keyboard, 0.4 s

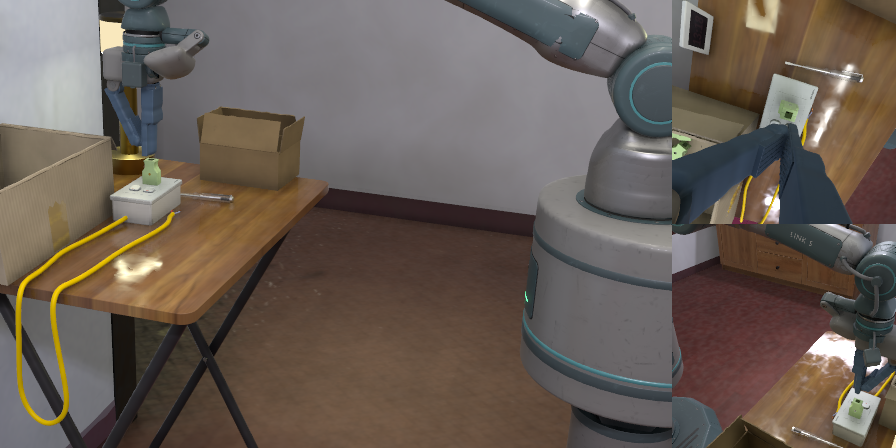R -278 396 1409, -1 100 -3, 97 0 -25, 0. Camera 505, 2 34 94, 100 -4 0

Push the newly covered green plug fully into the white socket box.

> d45 r54 s10 z23
